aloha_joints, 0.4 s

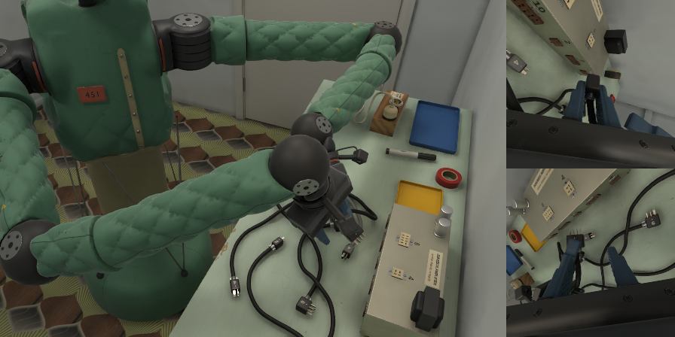R joints 78 -2 -59 79 -99 93 54, 769 321 178, -6 44 -90, 35 -83 -43, 49. L joints 87 75 -87 130 35 -62 -34, 753 376 130, 85 2 -52, 51 -24 83, 17. Torso joints 498. Camera 1188 -7 771, -69 28 -66, 37 93 1
[1.525, 1.303, -1.525, 2.263, 0.614, -1.083, -0.598, 0.15, 1.366, -0.031, -1.032, 1.372, -1.726, 1.622, 0.935, 0.44, 0.498]

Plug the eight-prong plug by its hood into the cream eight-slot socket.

[1.548, 1.301, -1.482, 2.190, 0.876, -1.152, -0.519, 0.00, 1.404, 0.004, -1.122, 1.491, -1.896, 1.552, 0.873, 0.44, 0.498]
